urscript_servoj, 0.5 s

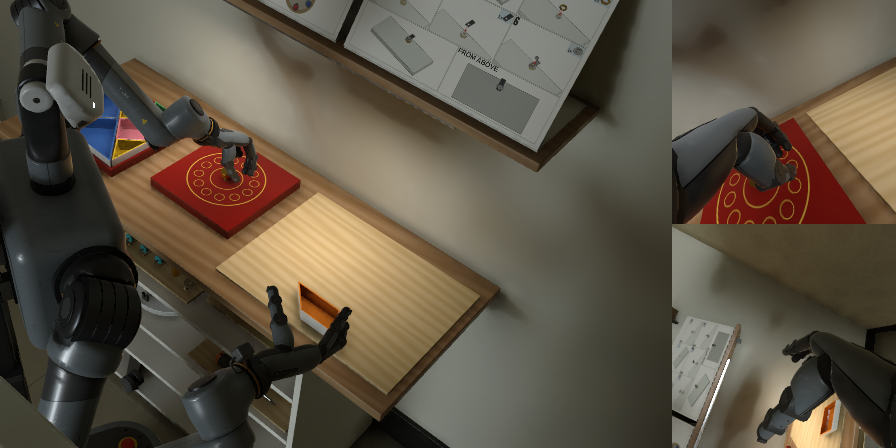R joints -30 18 54 140 -77 62 -113, 354 -317 407, 53 84 13, 82 -48 -31, 96, tips 17 -13 122, 29 106 123, 6 107 125, -18 107 121. L joints 82 102 -124 128 9 -32 125, 509 321 103, 14 -26 -96, -92 -39 -3, 19, tips 17 -29 123, 25 -65 125, 6 -65 125, -13 -40 67. Torso joints 660. Base. Camera -78 -1035 1399, 39 61 -69, 89 -44 12
servoj([-0.5178, 0.3093, 0.9423, 2.4429, -1.3428, 1.0799, -1.9769]) # right
rq_move(0) # right
set_thumb([0.017, -0.013, 0.122]) # right
set_index([0.029, 0.106, 0.123]) # right
set_middle([0.006, 0.107, 0.125]) # right
set_ring([-0.018, 0.107, 0.121]) # right
servoj([1.4380, 1.7744, -2.1683, 2.2371, 0.1616, -0.5529, 2.1898]) # left
rq_move(204) # left
set_thumb([0.017, -0.029, 0.123]) # left
set_index([0.025, -0.065, 0.125]) # left
set_middle([0.006, -0.065, 0.125]) # left
set_ring([-0.013, -0.040, 0.067]) # left
set_torso([0.660])
set_base([0.000, 0.000, 0.0000])

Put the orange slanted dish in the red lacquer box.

servoj([-0.5160, 0.3146, 0.9458, 2.4424, -1.3412, 1.0799, -1.9715]) # right
servoj([1.4245, 1.4358, -2.0685, 2.2983, 0.1544, -0.8342, 2.4802]) # left
set_thumb([0.017, -0.028, 0.123]) # left
set_torso([0.658])
set_base([0.000, 0.000, 0.0003])
